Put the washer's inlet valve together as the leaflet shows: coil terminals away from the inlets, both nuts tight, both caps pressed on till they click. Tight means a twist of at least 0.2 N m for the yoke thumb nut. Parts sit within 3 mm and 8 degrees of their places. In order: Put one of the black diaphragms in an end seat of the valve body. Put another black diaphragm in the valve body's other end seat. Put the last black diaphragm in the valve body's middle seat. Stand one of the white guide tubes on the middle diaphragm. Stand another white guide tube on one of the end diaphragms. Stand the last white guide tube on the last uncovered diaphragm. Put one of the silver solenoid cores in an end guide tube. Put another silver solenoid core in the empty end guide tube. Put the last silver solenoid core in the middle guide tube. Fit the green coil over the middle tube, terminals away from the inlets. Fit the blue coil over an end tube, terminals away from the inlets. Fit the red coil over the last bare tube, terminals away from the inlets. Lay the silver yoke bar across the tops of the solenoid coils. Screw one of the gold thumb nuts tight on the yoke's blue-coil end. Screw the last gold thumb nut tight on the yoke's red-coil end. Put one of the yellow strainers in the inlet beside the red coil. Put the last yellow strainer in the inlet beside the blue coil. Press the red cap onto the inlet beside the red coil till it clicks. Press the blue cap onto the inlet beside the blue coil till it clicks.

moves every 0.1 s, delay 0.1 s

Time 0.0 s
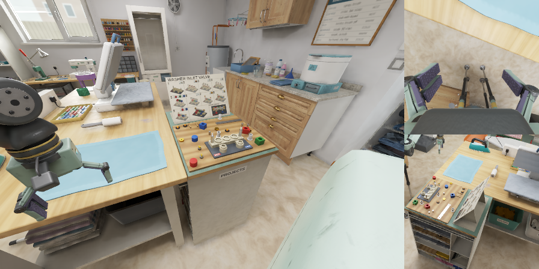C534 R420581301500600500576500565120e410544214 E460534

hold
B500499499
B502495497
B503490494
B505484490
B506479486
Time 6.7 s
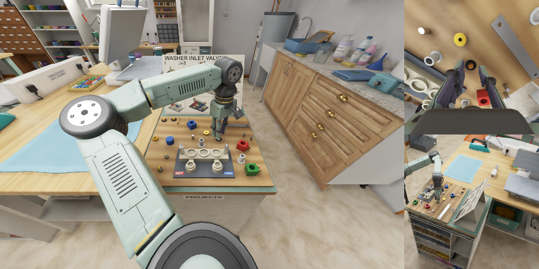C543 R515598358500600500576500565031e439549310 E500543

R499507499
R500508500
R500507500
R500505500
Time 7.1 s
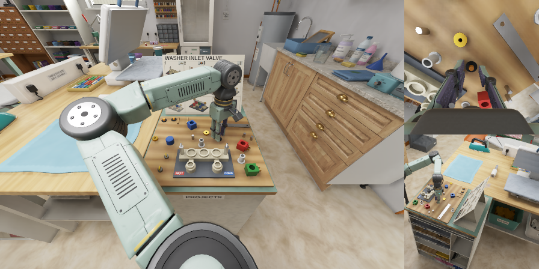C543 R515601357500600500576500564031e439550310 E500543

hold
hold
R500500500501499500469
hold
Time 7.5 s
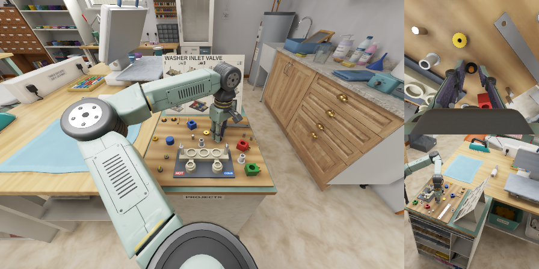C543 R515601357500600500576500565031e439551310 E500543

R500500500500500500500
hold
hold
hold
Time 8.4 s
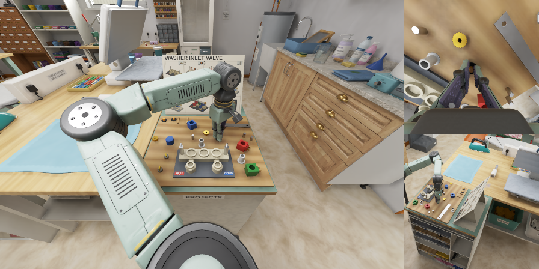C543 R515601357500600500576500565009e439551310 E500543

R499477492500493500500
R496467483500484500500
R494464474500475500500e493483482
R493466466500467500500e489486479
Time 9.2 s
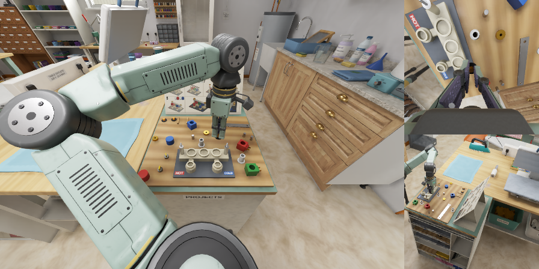C543 R511583336500600501517499599009e431541295 E500543

R497521487499487500500e491511497
R500518496e495517507
R500512499499499500500e497516508
Re498509504
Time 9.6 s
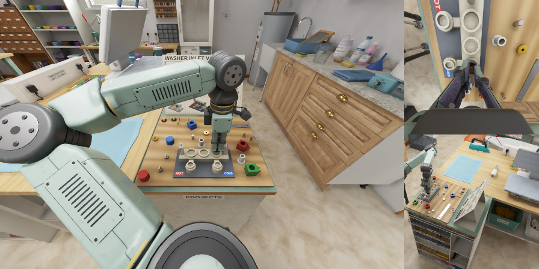C543 R510590331500600500500500600009e428546295 E500543

R500502500
hold
hold
hold
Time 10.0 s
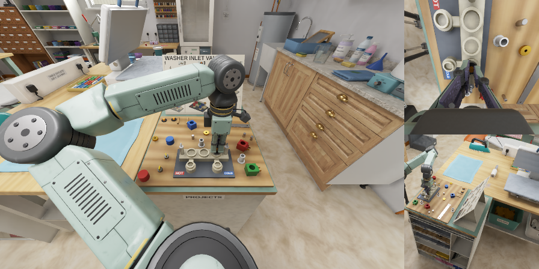C543 R510591331500600500499500600009e428546296 E500543

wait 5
R500502500
R500504500
R500505500
R500506500
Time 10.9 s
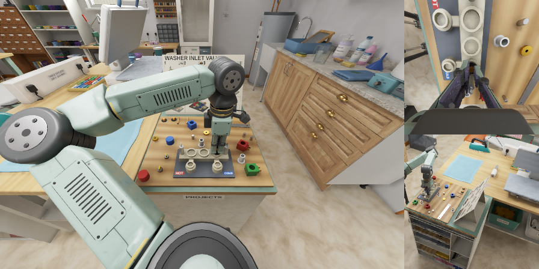C543 R510592331500600500499500600009e428547296 E500543

R500506500
R500504500
hold
R500501500
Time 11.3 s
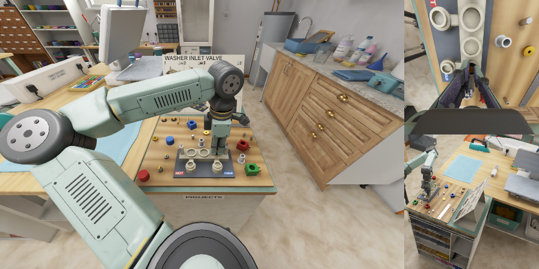C543 R510594331500600500499500600009e428548296 E500543

hold
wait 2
R500500500500500500511
hold
hold
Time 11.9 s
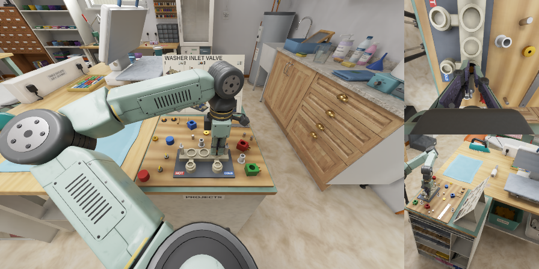C543 R510594331500600500499500600012e428548296 E500543

hold
hold
hold
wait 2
R497488502
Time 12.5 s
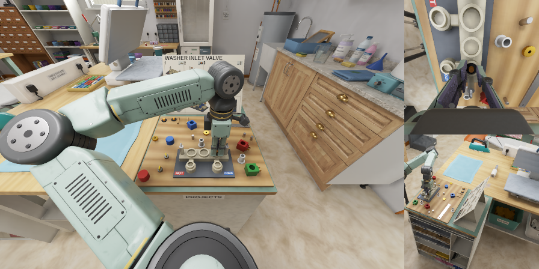C543 R510594331500600500499500600020e428548296 E500543

R493477506500500500510
R482476518
R470482529
R462488537
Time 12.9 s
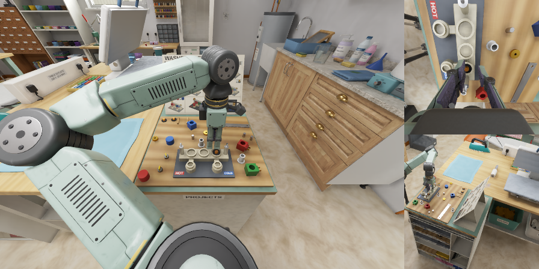C543 R503585338500600500499500600030e427547294 E500543

R460494538
R459499539
R459501539
R460504539e499499498
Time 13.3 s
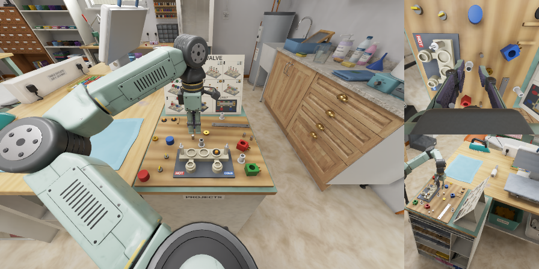C543 R486583354501600499499501600030e425551294 E500543

R460505539e502492498
R459506539e503497502
R460508539e503505508
R461511539
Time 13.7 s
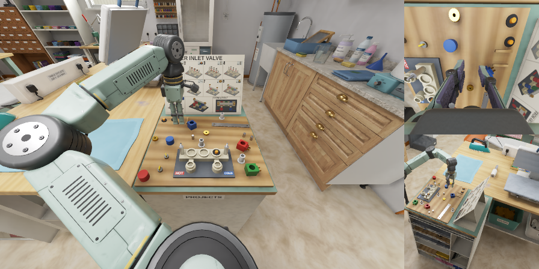C543 R468586371501600499499501600030e426551295 E500543

R462512538
R464514536
R468515532
R474516526
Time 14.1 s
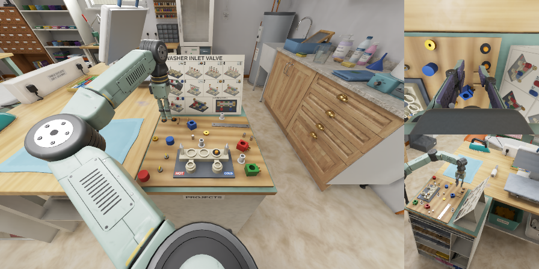C543 R452592387501600499499501600030e429555302 E500543

R481515519
R489513512
R495509506
R499505502
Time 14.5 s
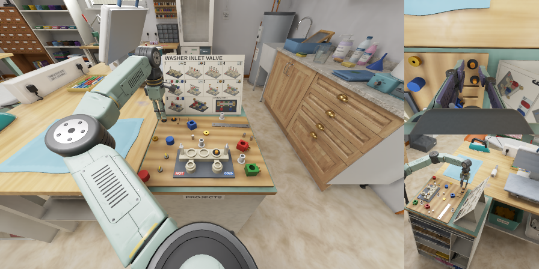C543 R447597391501600499499501600030e431558305 E500543

hold
hold
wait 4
R501502500
R501505501
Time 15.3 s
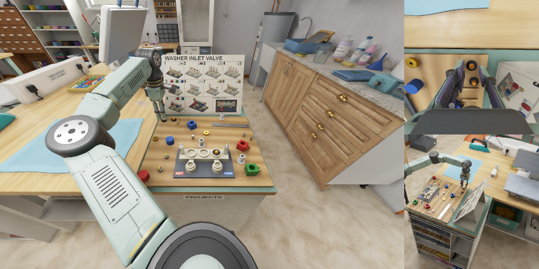C543 R448598391500600500499500600030e430558305 E500543

R500508501
R500509500
R500507500
R500505500
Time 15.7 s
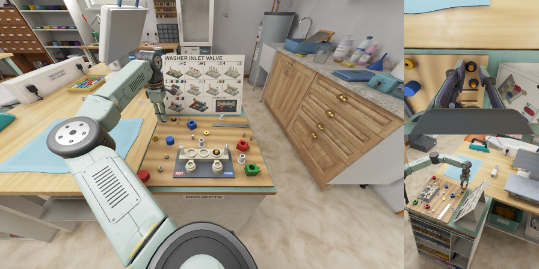C543 R448601391500600500499500600030e430560305 E500543

hold
R500501500
R500500500501500500470
hold
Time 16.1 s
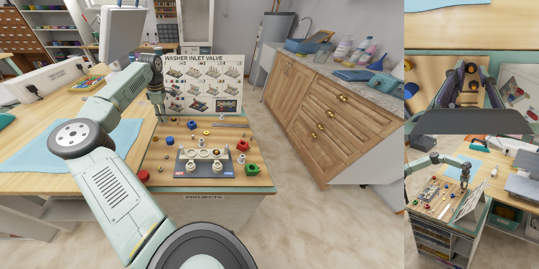C543 R448602391500600500499500600030e429560305 E500543

R500500500500500500500
hold
hold
hold
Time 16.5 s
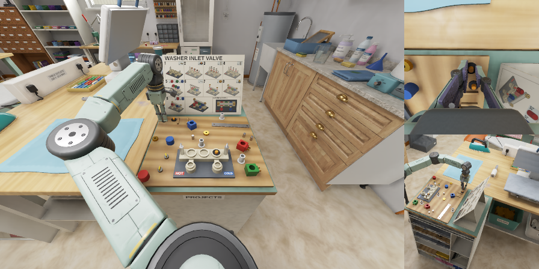C543 R448602391500600500499500600010e429560305 E500543

hold
hold
hold
hold
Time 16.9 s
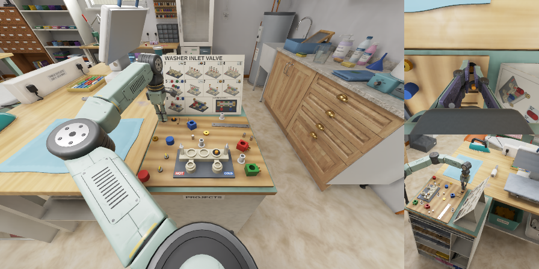C543 R448602391500600500499500600009e429560305 E500543

R503489496
R507477490
R513468479
R519468470
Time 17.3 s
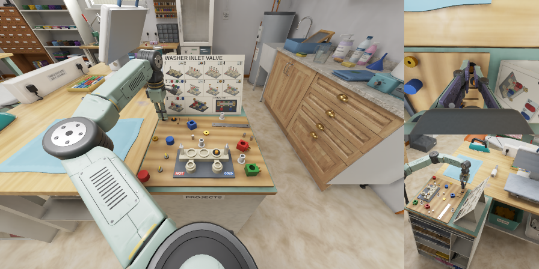C543 R450595388500600501499499600009e429556302 E500543

R523470464
R526473461
R527476459
R528479457
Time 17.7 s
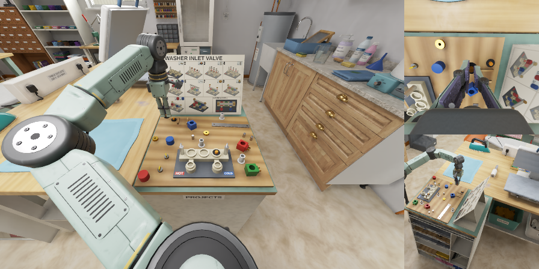C543 R460583373500600501500499600009e425549292 E500543

R529482456
R529485456
R530488454
R530491453
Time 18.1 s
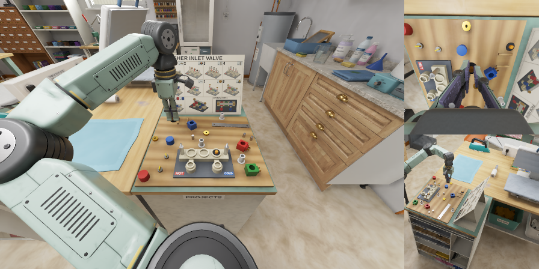C543 R472576355499600501499499600009e422544283 E500543

R530498454
R529506457
R524519464
R517529474
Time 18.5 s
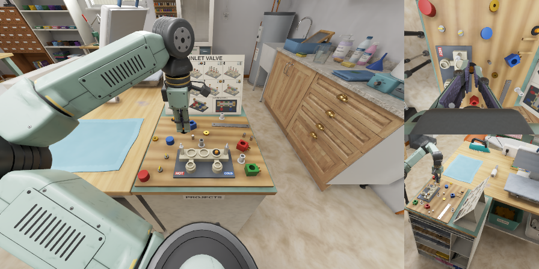C543 R484576336499600501500499600009e420543277 E500543

R509532487
R503529496
R500521499
R500512500
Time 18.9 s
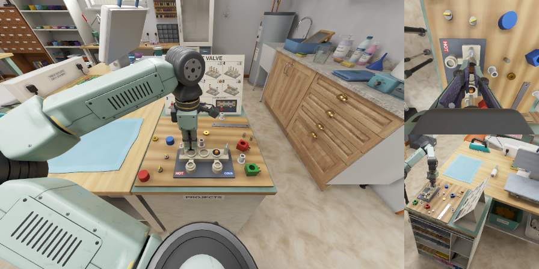C543 R487589331500600500500500600009e418548277 E500543

R500505500
hold
hold
hold
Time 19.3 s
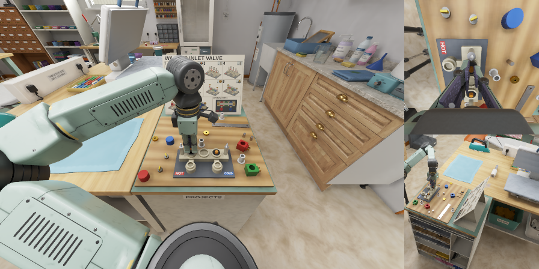C543 R487591331500600500499500600009e417549277 E500543

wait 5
R500501500
R500502500
R500504500
R500505500
R500506500
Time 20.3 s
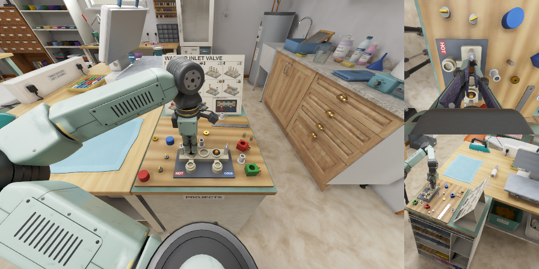C543 R487592331500600500499500600009e417550277 E500543

R500507500
hold
hold
hold
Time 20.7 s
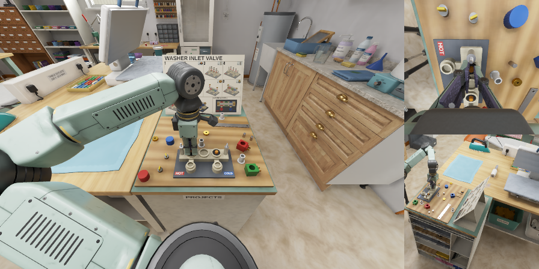C543 R487594331500600500499500600009e417550277 E500543

R500500500
R500500500500500500512
hold
hold
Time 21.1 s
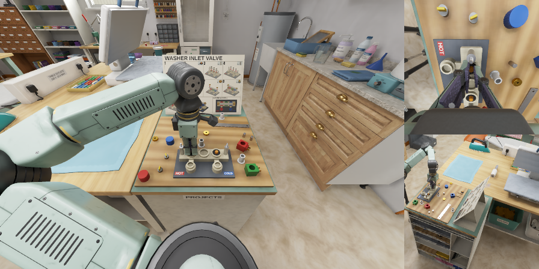C543 R487594331500600500499500600013e417550277 E500543

hold
hold
hold
hold
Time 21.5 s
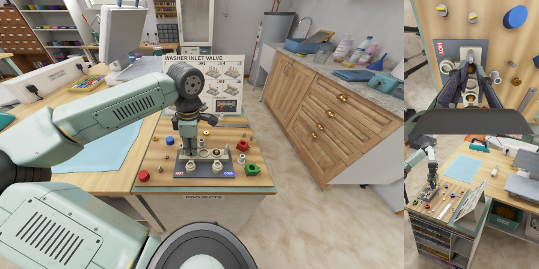C543 R487594331500600501499499600019e417550277 E500543

hold
R500500499500500500512
hold
hold
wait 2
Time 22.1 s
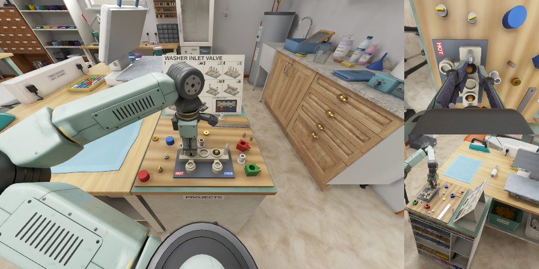C543 R487594332500600501499499600030e417550276 E500543

hold
hold
hold
R500500499499500500490
hold
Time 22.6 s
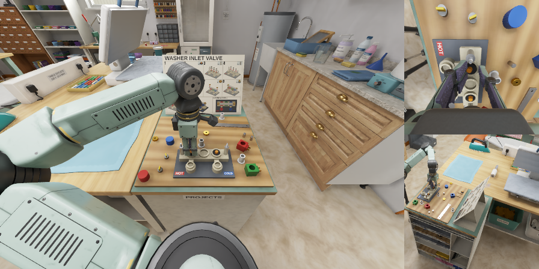C543 R487594331500600501499499600030e417550276 E500543

hold
hold
R501500500
R502501499
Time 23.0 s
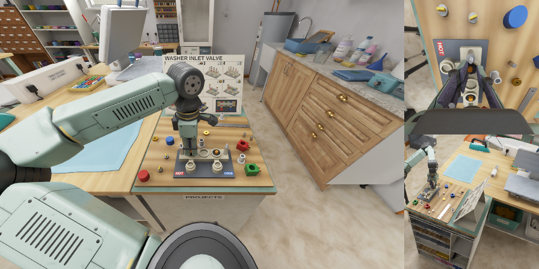C543 R487594331500600501499499600021e417550277 E500543

R503501499e502496500
R504500499
R504500499
hold
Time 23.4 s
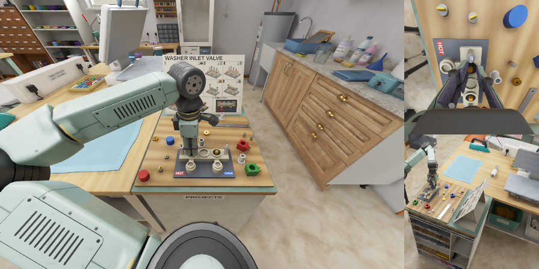C543 R488594331499600501499499600021e418549277 E500543

hold
hold
hold
hold
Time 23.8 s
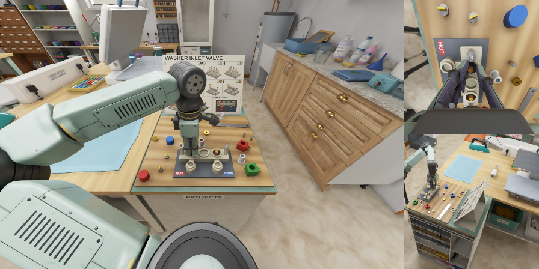C543 R488594331499600501499499600022e418549277 E500543

hold
R503502500
hold
hold
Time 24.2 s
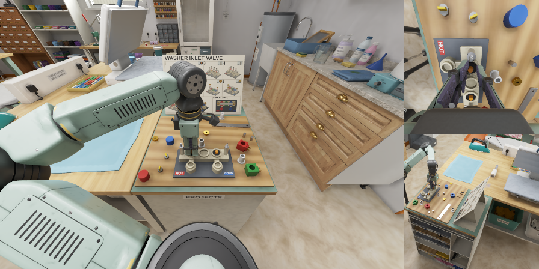C543 R488594331499600500499500600022e418549277 E500543

hold
R502501500
R501501500
R499501500
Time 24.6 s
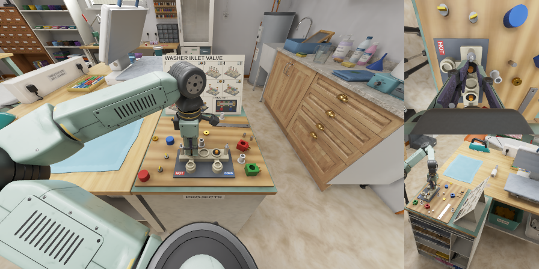C543 R487594331499600500499500600021e418549277 E500543

R499501500
R499501500
R499500500500500500508
hold
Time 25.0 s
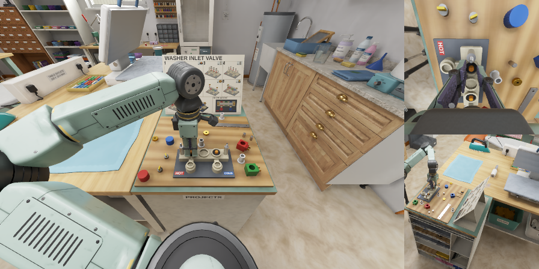C543 R487594331500600500499500600024e417549276 E500543

hold
hold
hold
hold
R500489500
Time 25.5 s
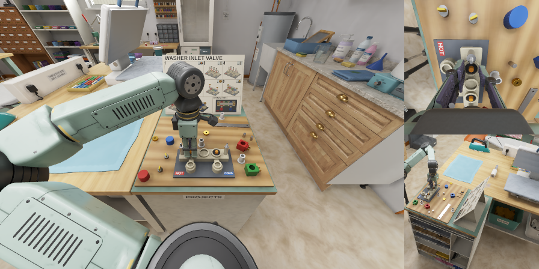C543 R487594331500600500499500600030e417549276 E500543

R500475501
R498462505500501500500
R495457512500502500500
R489465525500504500500
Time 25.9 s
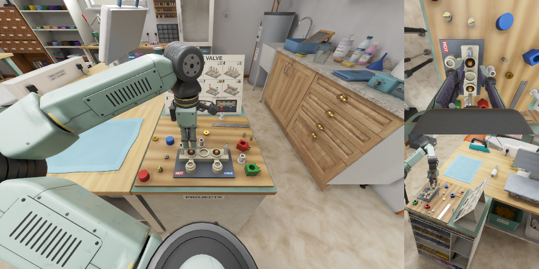C543 R486580334500600501501499600030e420544277 E500543

R484476537500506500500
R480490546500507500500
R479500548500508500500
R479508548500508501500
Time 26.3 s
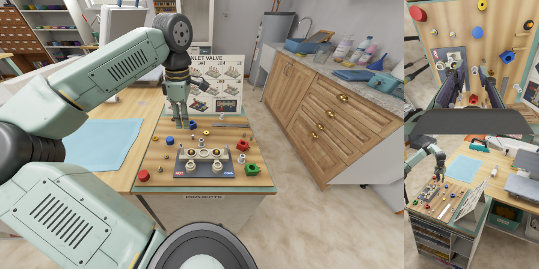C543 R479574351501600500510500599030e423545286 E500543

R479513549501508501500
R480517547501507501500
R480519545501507501500
R480522546501507500500
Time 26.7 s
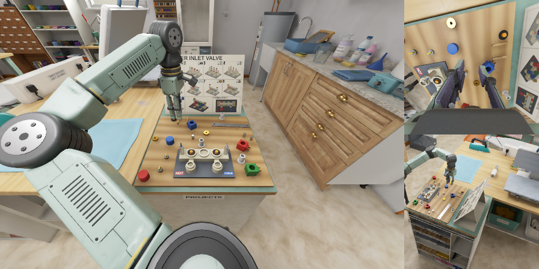C543 R470580371501600499521500598030e428550297 E500543

R481524544501507500500
R482526540501507501500
R484527536501506501500
R488525528501504501500
